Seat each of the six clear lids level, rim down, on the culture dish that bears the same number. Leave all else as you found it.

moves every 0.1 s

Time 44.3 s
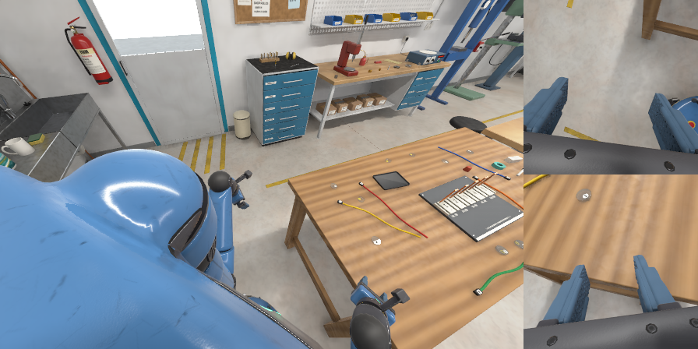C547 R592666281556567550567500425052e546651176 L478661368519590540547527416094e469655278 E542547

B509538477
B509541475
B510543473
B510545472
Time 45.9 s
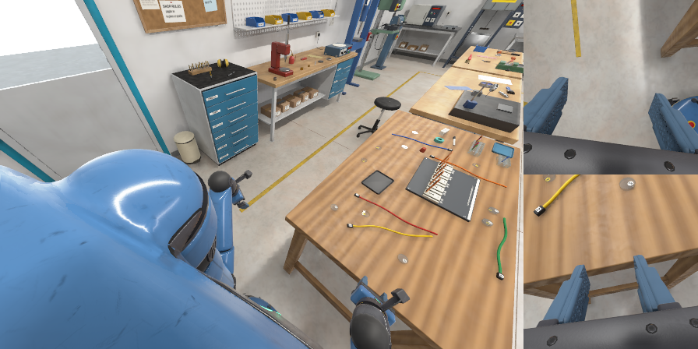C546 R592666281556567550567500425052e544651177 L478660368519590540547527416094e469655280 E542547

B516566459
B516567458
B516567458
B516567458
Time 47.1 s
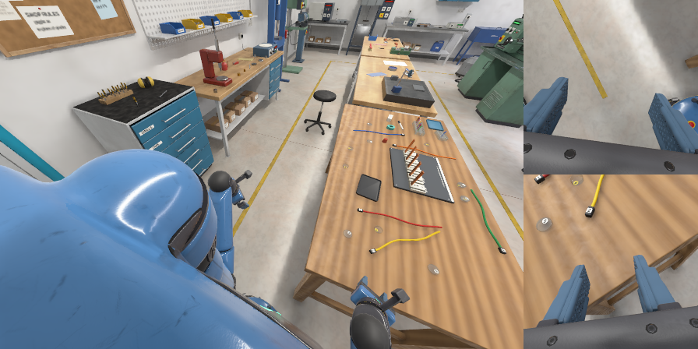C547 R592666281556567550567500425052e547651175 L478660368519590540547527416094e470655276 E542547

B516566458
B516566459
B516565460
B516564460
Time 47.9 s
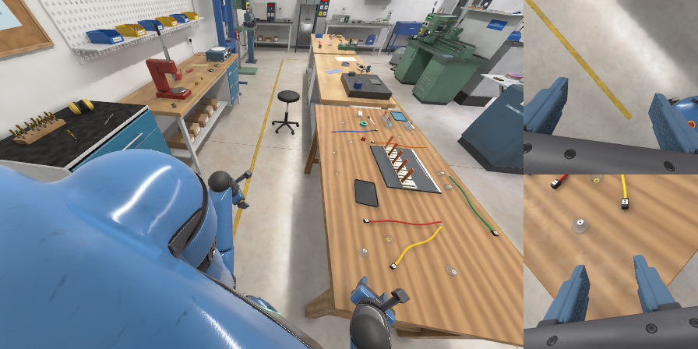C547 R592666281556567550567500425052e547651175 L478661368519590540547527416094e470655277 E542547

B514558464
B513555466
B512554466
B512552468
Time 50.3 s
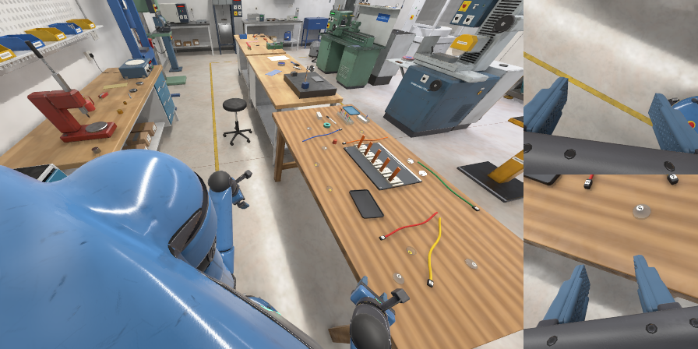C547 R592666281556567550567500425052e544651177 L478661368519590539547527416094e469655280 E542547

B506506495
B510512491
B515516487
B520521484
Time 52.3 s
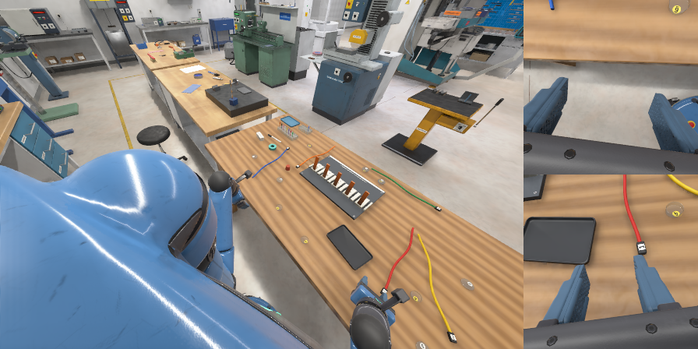C547 R592666281556567550567500425052e545651174 L478661367519590539547527416094e469655276 E542547

B529530476
B525526479
B521522483
B517518487
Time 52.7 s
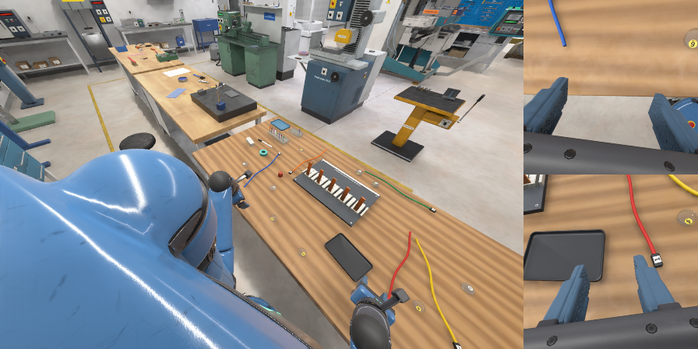C547 R592666281556567550567500425052e544651175 L478661367519590539547527416094e469655278 E542547

B512513490
B507508494
hold
hold
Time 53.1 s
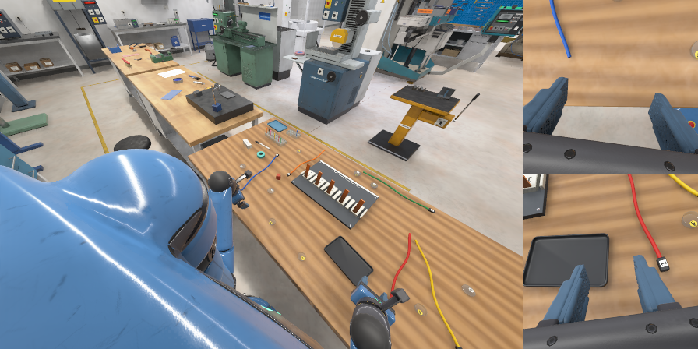C547 R592666281556567550567500425052e544651176 L478661367519590539547527416094e469655279 E542547

hold
E490501
E464505
E431510
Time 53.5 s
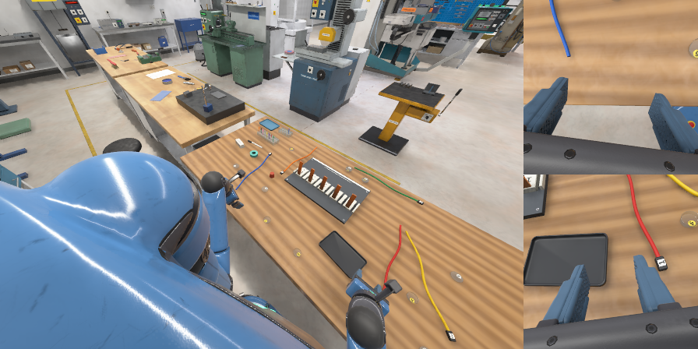C547 R588666289551567554573500431052e548650181 L466660365516590541554527420094e465655277 E537548

E405513
E395514
E405513
E435509
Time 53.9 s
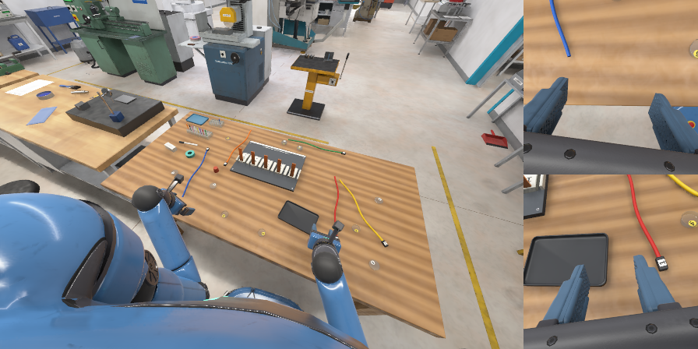C551 R556665320524567571595500468052e565649206 L414659340497590544582527450094e449654259 E512551

hold
hold
hold
hold
hold
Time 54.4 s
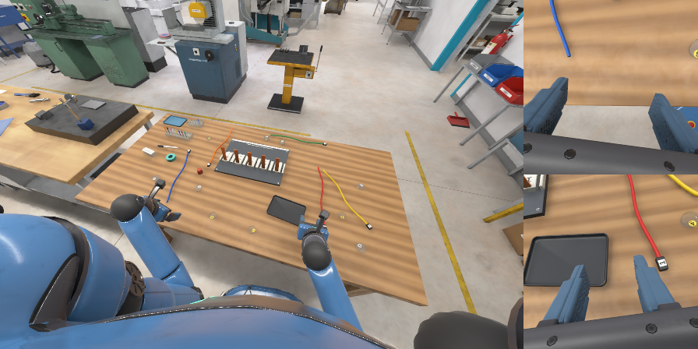C551 R549665324519567572597500475052e567649211 L406659333494590543586527456094e447654255 E508552

hold
R509500506500503500500
R520501514500506500500
R530502521499509500500
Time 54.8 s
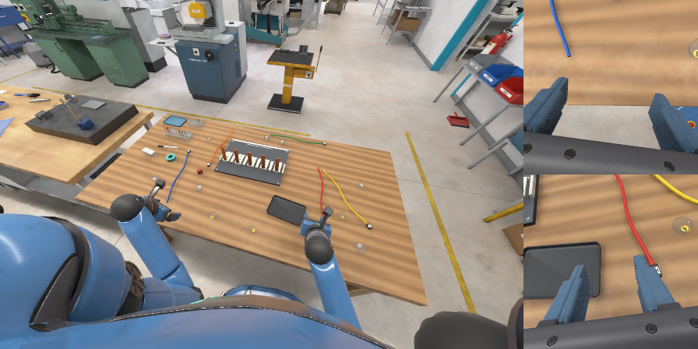C551 R555665329523567571595500469052e564650213 L406659333494590543586527456094e447654255 E508552

R538502526499511500500
R542502529499512500500
R543502529499511500500
R543502529500510500500
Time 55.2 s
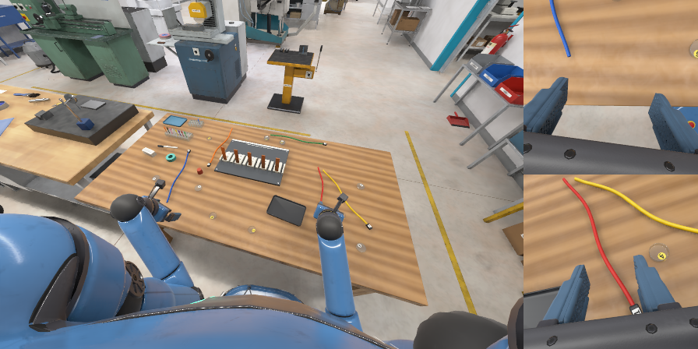C551 R571666340533568565589500455052e557653226 L406659333494590543586527456094e447653255 E508552

R542502529500510500500
R542502529499509500500
R542502529499508501500
R542502529500507501500
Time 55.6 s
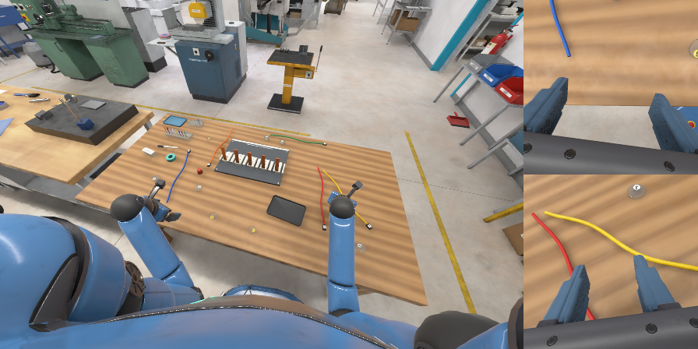C551 R592668354541569559582501442052e557653243 L406659333494590543586527456094e447654255 E508552

R542502529500507500500
R542503529499506500500
R542503529499506500500
R541505529500506500500
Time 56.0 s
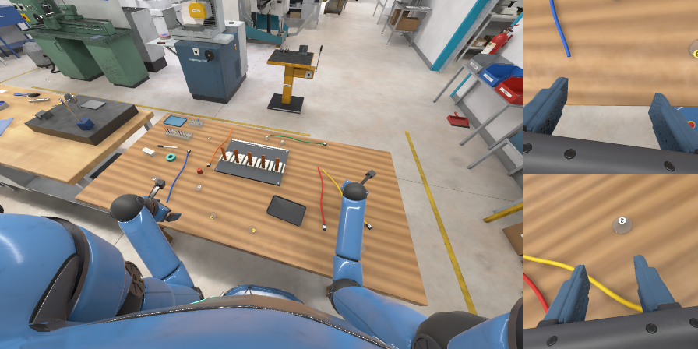C551 R611669367546570554576500435052e562651259 L406659333494590543586527456094e447654255 E508552

R540510528500505500500
R537516526500504500500
R533521524500503501500
R524520518500502501500
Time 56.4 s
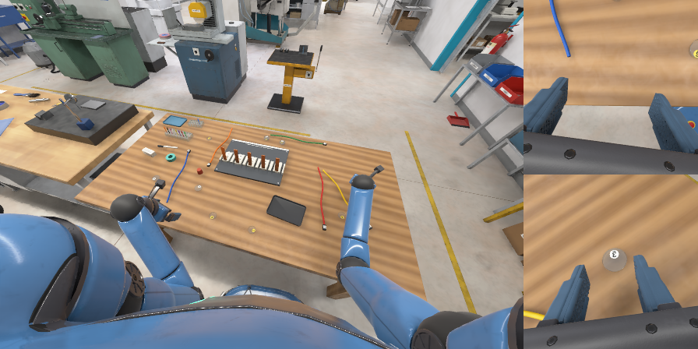C551 R627677378549571551572501431052e569645273 L406659333494590543586527456094e447653255 E508552

R516516511500501500500
R507509505
hold
hold
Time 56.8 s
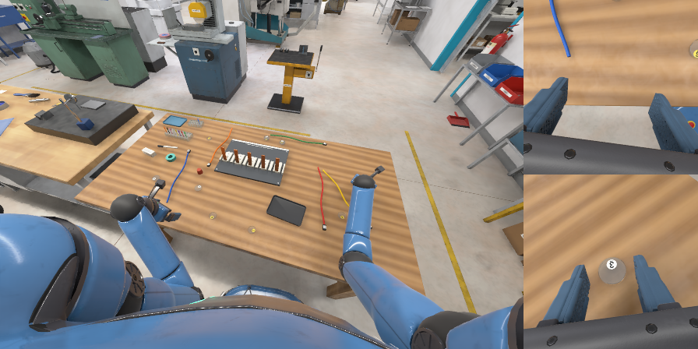C551 R630681380549571551572500430052e571643276 L406659333494590543586527456094e447653255 E508552

hold
hold
hold
R503504504
R507508508
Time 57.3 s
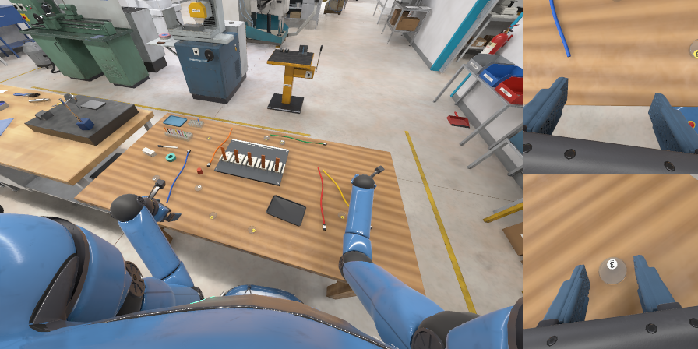C551 R630681381549571551572500430052e572643277 L406659333494590543586527456094e447654255 E508552

R507511509
R506513507
R503512503499500500500
R501508501
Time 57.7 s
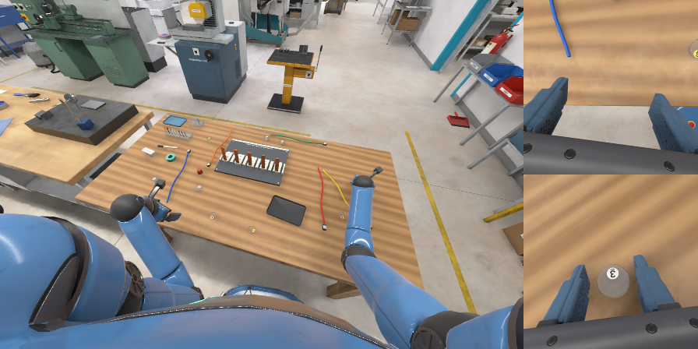C551 R633687384549571550572500430052e574641280 L406659333494590543586527456094e447653255 E508552

R499504500
hold
hold
R500500500500500500483
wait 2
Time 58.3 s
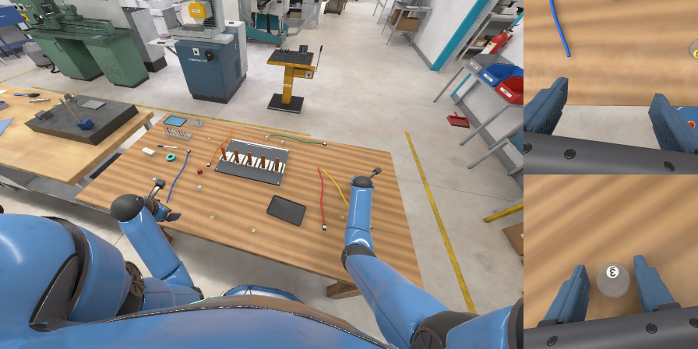C551 R633688384549571550572500430052e574641281 L406659333494590543586527456094e447654255 E508552

hold
hold
hold
hold
hold
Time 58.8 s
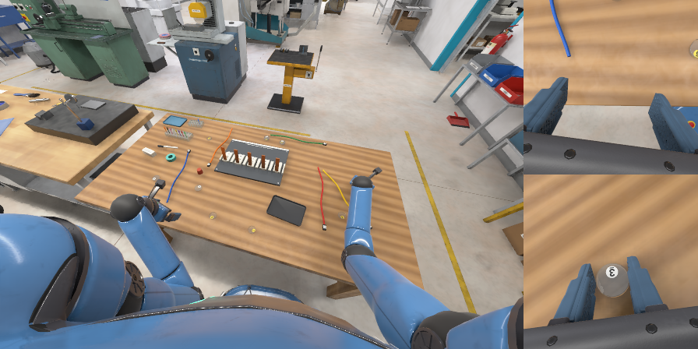C551 R633688384549571550572500430039e574641281 L406659333494590543586527456094e447654255 E508552

R500489500500500500497
R499475499500500500497
R491464495500499500497
R481460490500498500497
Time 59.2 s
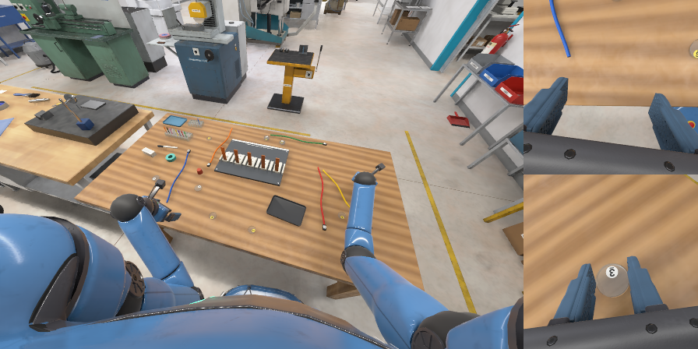C551 R631678383549571551572500431039e573642279 L406659333494590543586527456094e447653255 E508552

R468471484500496500497
R457486478500495500500
R452495476500494500500
R451499476500494500500
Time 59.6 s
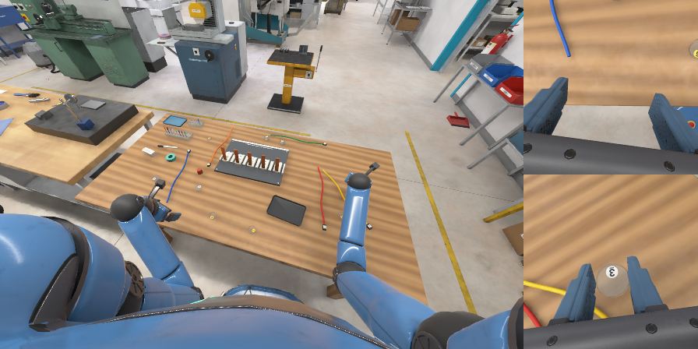C551 R616670376546571554576500435039e565648268 L406659333494590543586527456094e447654255 E508552

R451501476500493500500
R451501476500492500500
R450500476500491500500
R450500475500491500500
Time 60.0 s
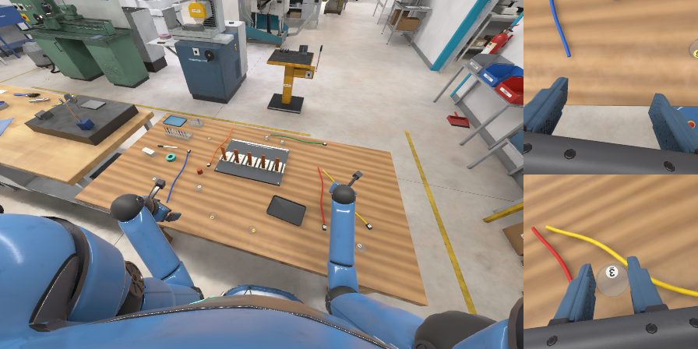C551 R592670364539571559584500446039e558652253 L406659333494590543586527456094e447654255 E508552

R451501475500491501500
R451501476500490501500
R450500476500489500500
R450500475500488500500
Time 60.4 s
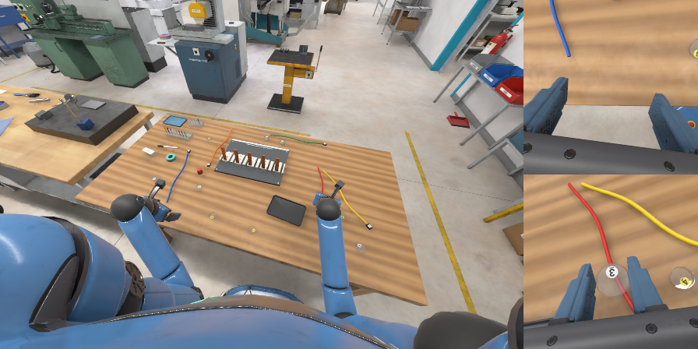C551 R573670354531571564590500457039e556654239 L406659333494590543586527456094e447654255 E508552

R450500475499488500500
R449501476499487501500
R449501476500486501500
R449500475500486500500
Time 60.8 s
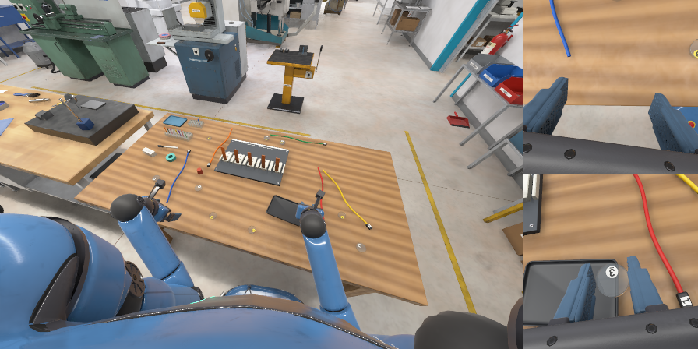C551 R551670343518571568597500474039e559653228 L406659333494590543586527456094e447654255 E508552

R449500475500485500500
R448501475500484501500
R448501475500483501500
R449501475500483501500
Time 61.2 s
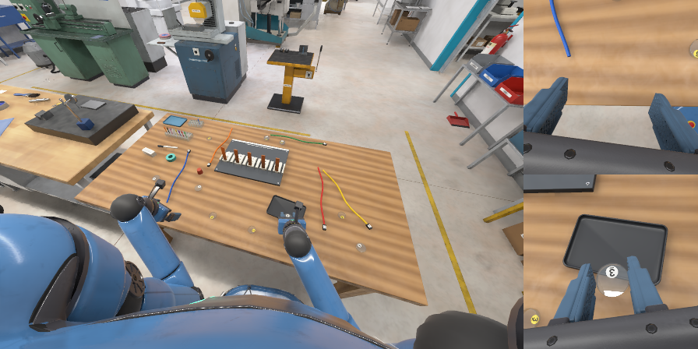C551 R525670330500571571600500500039e564652224 L406659333494590543586527456094e447654255 E508552

R449502475500483501500
R448506474500483500500
R451513476499484500500
R455520478499486501500
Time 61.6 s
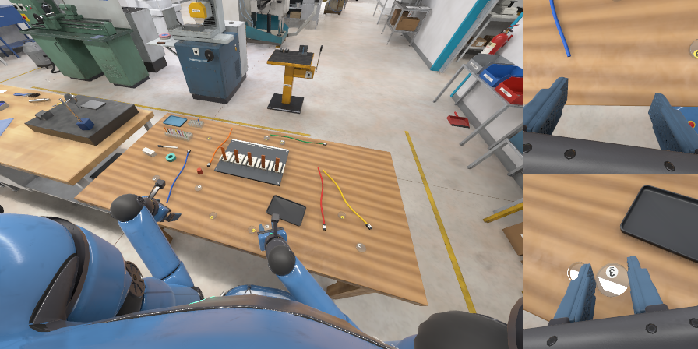C551 R503673319483571569597499524039e568652225 L406659333494590543586527456094e447654255 E508552

R466521483500489501500
R477518489500492501500
R488511494
hold
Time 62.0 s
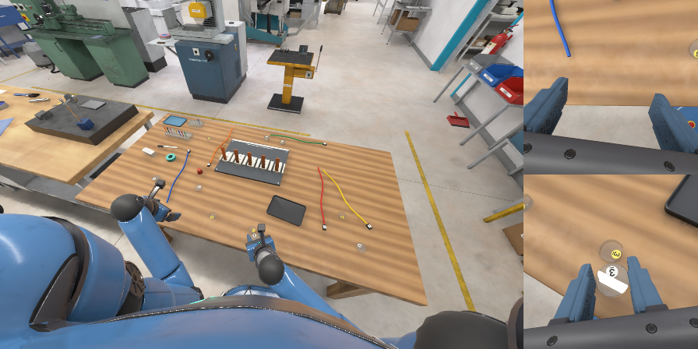C551 R493680314475571566594500535039e570652227 L406659333494590543586527456094e447654255 E508552

hold
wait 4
R500500501
hold
hold
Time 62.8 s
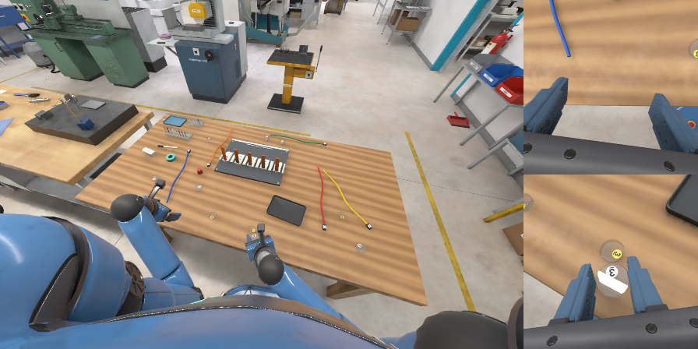C551 R493680314475571566594501535039e569652227 L406659333494590543586527456094e447654255 E508552

hold
R496501511
R493503522
R492505526
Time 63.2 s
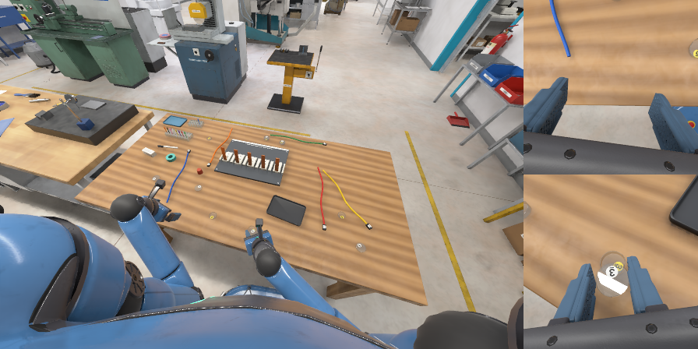C551 R491681319475571566594501535039e565653229 L406659333494590543586527456094e447654255 E508552

R492508523
R495509514500500499500
R499509504
R501508499
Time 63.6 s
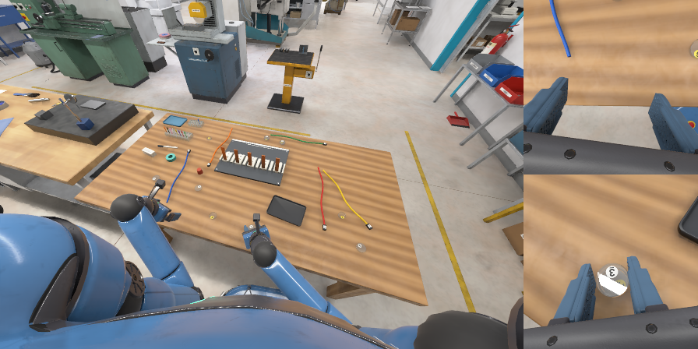C551 R489685325475571566594500535039e561653232 L406659333494590543586527456094e447653255 E508552

R501506499
R500503500
hold
hold
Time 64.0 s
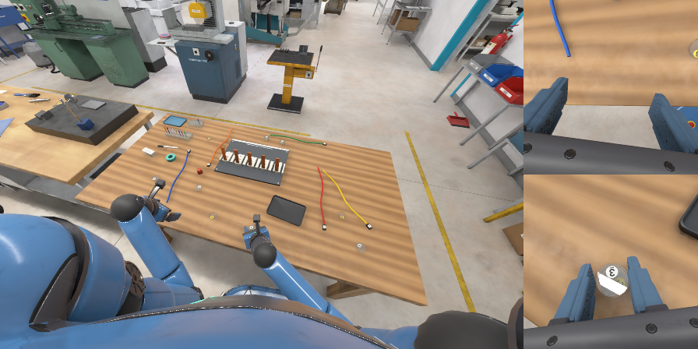C551 R489686325475571566594500535039e561653232 L406659333494590543586527456094e447654255 E508552

R500500500500500500514
hold
hold
hold
hold
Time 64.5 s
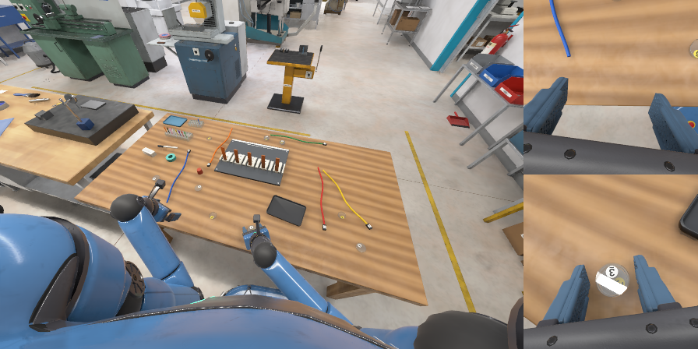C551 R489686325475571566594500535052e561653232 L406659333494590543586527456094e447654255 E508552

hold
R500498500 L500500501500500500496
R500488499 L502503508503498499500
R502477499 L505508518506496497487
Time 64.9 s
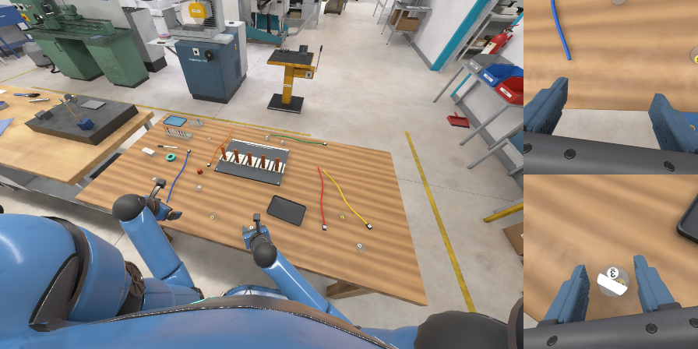C551 R489683325475571566594500535053e561653232 L406660336494589546587527459090e447654255 E508552

R511467498499502500500 L508512529508494495500
R522463497498504500500 L510516537510492494490
R536473494498507499500 L511518541511491492500
R548486492499510499500 L512518542510491491491
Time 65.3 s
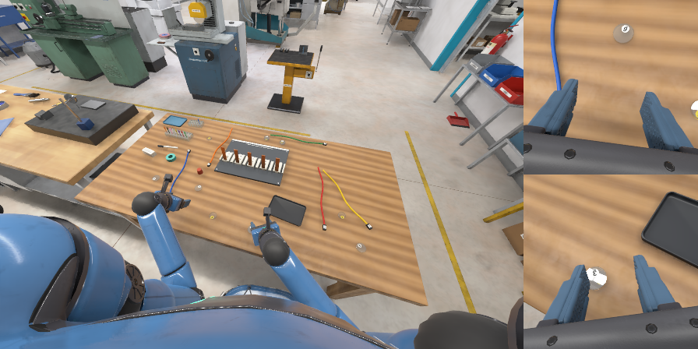C551 R499671324479572566596500530053e563653230 L410667350496583556593524471073e448654254 E508552

R554494491499513500500 L512518542509491490500
R555497491499514500500 L512519542508491489492
R555498491499515499500 L510519541506491489500
R555498491499516499500 L509519537504491489496
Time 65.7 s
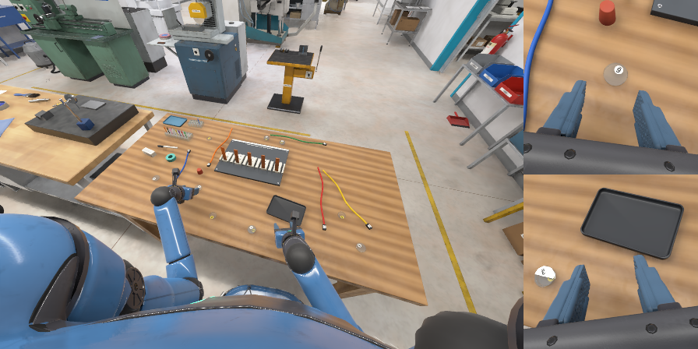C551 R522668320493574567600501510053e569650218 L415675368501576564598511486056e445653260 E508552

R555498491499517499500 L507515528503492490500
R555498490498518499500 L504509519502495493500
R554498490498518500500 L502504509
R553499490499518500500 L501500503501499499500
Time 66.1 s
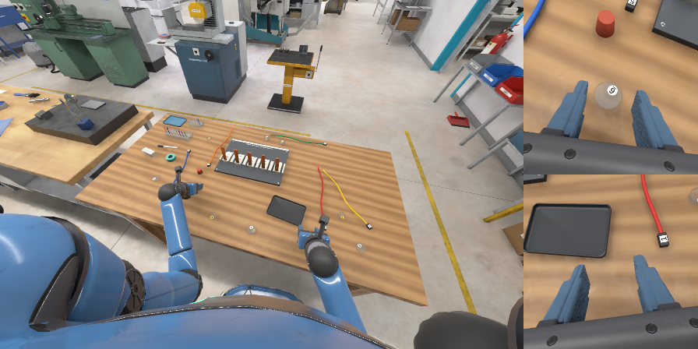C551 R549667315512575565598501481053e568647207 L417680377504574567600500494052e444652265 E508552

R551499490499519500500 L500499500
R550498491499519500500
R549498491499519499500
R548499491499519499500
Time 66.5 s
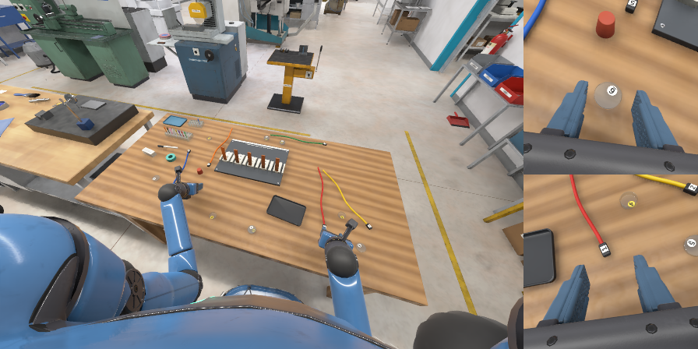C551 R571667311529576558589500454053e560646202 L417680377503574567600500495052e444652265 E508552

R548499491499519500500
R549498491499519500500
R550498490499519500500
R548499490499518500500
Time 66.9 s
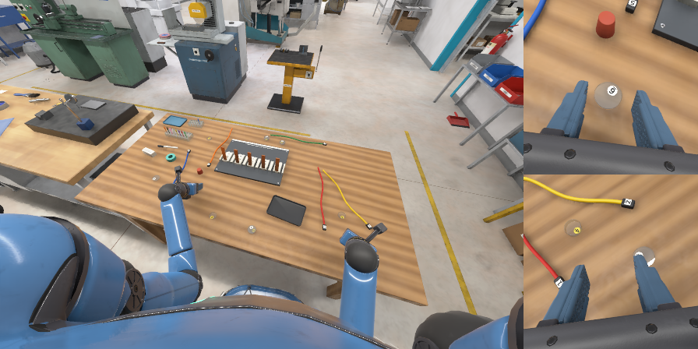C551 R589666308541577548575501434053e549648206 L417680377503574567600500495052e444652265 E508552

R539499492499514500500
R528499494499510500500
R516499497
R505500499500502499500
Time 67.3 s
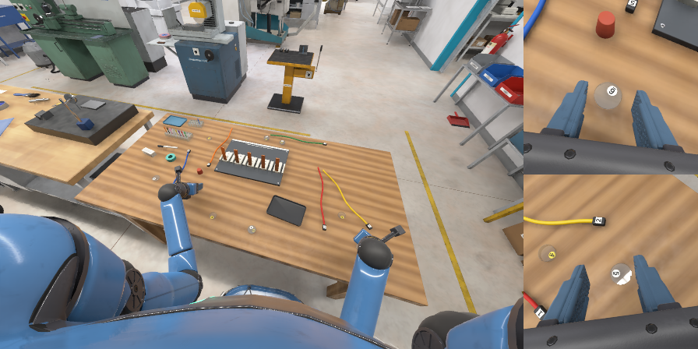C551 R602665305548578540564500423053e546650213 L417680377503574567600500495052e444652265 E508552

hold
hold
L500508508499500500500
L500516514
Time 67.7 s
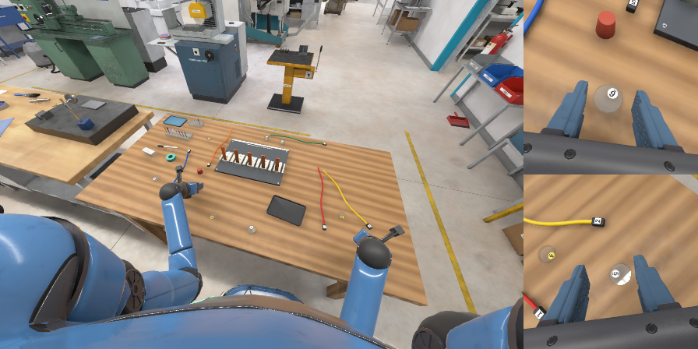C551 R602665305549578540564500423053e546650213 L417683380504575566600500495052e443652266 E508552

L500517511
L500514504
L500508500
hold
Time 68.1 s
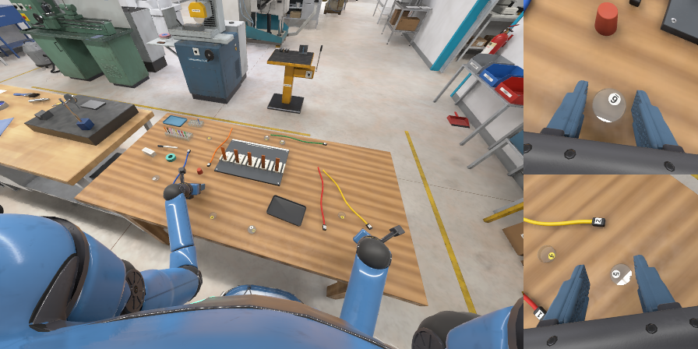C551 R602665305549578540564500423053e546650212 L417688381503575566600500495052e443652268 E508552

hold
L500500500500500500483
hold
hold
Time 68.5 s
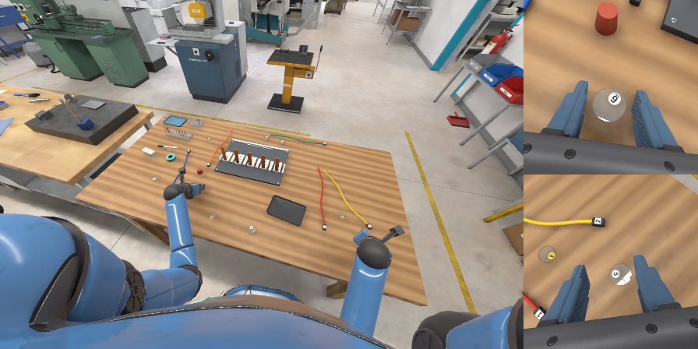C551 R602665305549578540564500423053e546650212 L417688381503575566600500495052e443652268 E508552

hold
hold
hold
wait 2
L501490499500503500500
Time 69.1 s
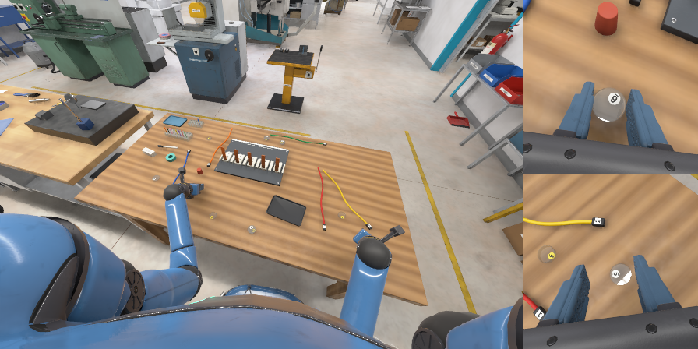C551 R602665305549578540564500423053e546650213 L417688381503575566600500495038e443652268 E508552

L502479497500507500500
L505473490500511500500
L509472480500515500500
L513480469500516500500
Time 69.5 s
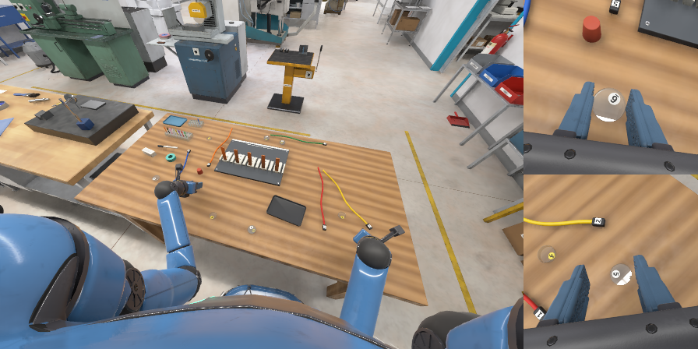C551 R602665305549578540564500423053e546650212 L419677377514575565598500479038e442652267 E508552

L516490461500517500500
L518496456500517500500
L519499453500516500500
L520503452499516499500
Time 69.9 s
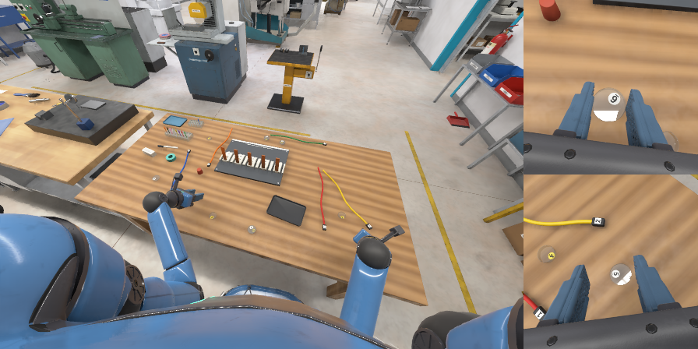C551 R602665305549578540564500423053e546650213 L427674358529575560590501456038e447653256 E508552

L519505453499517499500
L518509456500517500500
L516512461500516500500
L512511470499512500500
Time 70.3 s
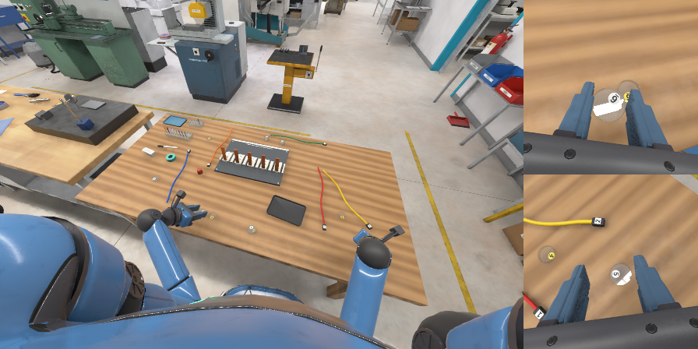C551 R602665305549578540564500423053e546650213 L434677341541575552578501437038e454653245 E508552

L508509481499508500500
L504506491500505500500
hold
hold
